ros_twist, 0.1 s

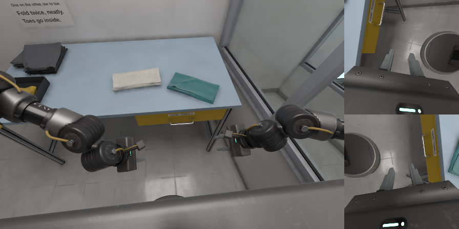R 365 -228 925, 30 42 -86, 94 2 34, 37. L 356 91 926, 32 -40 -86, -94 -3 -34, 37. Base. Head -6 56. Camera 121 -7 1530, 55 -6 -83, -10 -99 0

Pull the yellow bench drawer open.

right_twist: {linear: {x: 0.016, y: 0.014, z: -0.021}, angular: {x: -0.01, y: -0.09, z: 0.00}}
right_gripper: {position: 0.037}
left_twist: {linear: {x: 0.000, y: 0.000, z: 0.000}, angular: {x: 0.00, y: 0.00, z: 0.00}}
left_gripper: {position: 0.037}
cmd_vel: {linear: {x: 0.000, y: 0.000}, angular: {z: 0.00}}
head: {pan: 0.00, tilt: 0.00}
